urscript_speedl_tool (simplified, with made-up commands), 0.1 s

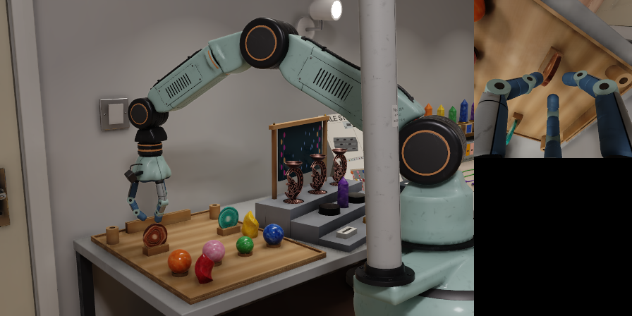R -213 364 1235, -1 100 0, -62 0 78, 31, tips 0 -24 147, 20 11 146, -20 12 147. Base. Camera 469, 0 18 98, 100 2 0

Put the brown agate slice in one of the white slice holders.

speedl(in_tool([-0.001, 0.000, 0.076, -0.03, -0.03, 0.04]), a=5)
rq_move(200)
set_thumb([0.000, 0.000, 0.000])
set_index([0.000, 0.000, 0.000])
set_middle([0.000, 0.000, 0.000])
set_base([0.000, 0.000, 0.00])
